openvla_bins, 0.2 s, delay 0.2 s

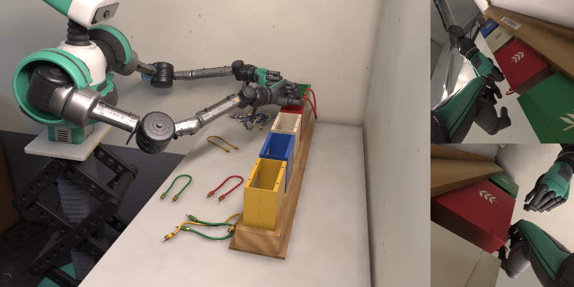R 301 -142 1356, 98 17 -12, 19 -41 89, 0, tips 16 35 106, 19 56 108, 6 45 63, -10 43 56, -22 42 51. L 269 -212 1481, 99 9 -15, 17 -42 89, 11, tips 18 -29 106, 18 -65 107, 7 -43 74, -10 -40 66, -21 -39 60. Base. Camera 641, -1 -91 -42

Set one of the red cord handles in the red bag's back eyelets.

128 124 126 128 128 127 0 128 128 128 127 127 128 128 128 128 128 128 128 128 128 128 128 128 128 128 128 128 29 128 128 128 128 128 128 128 128 128 128 128 128 128 128 128 128 128 128
